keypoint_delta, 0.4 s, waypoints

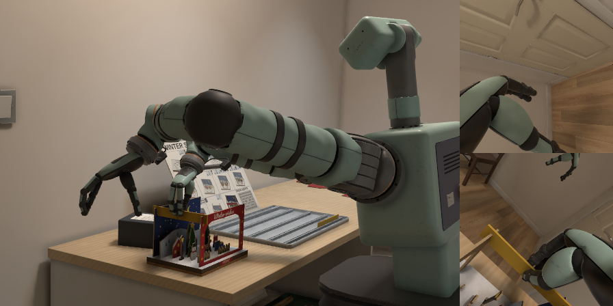R -111 359 1598, -5 99 -12, -51 -13 -85, 1, tips 13 32 104, 19 46 106, 3 46 106. L -215 276 1213, 4 93 -37, 98 3 19, 81, tips 13 10 103, 18 -89 104, 3 -90 105. Base. Camera 508, 0 13 99, 100 -4 0

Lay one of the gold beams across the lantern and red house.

R500500500506502511494499490t500494500i499508499m500506500 L500500500500500500500500500t500500500i500500500m500500500 B500500500
